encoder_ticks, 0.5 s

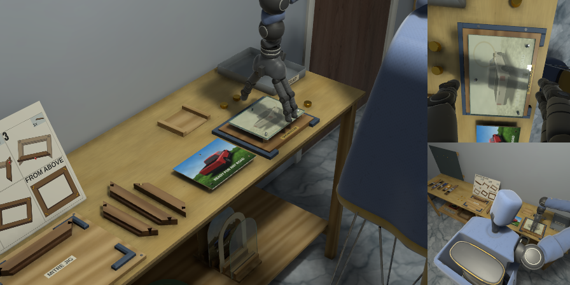R joints 109 39 -119 124 -68 3 -10, 622 -183 87, 0 0 -100, -100 -2 0, 152, tips 0 -93 177, 15 91 178, -15 91 178. Torso joints 650. Base. Camera -494 1402 1253, 53 -63 -56, -76 -65 0
3289,2489,690,3455,1275,2077,1940,152,0,-93,177,15,91,178,-15,91,178,650,0,0,2048

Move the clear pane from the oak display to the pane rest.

3272,2485,686,3443,1279,2076,1932,152,0,-92,177,15,90,178,-15,91,178,650,0,0,2048
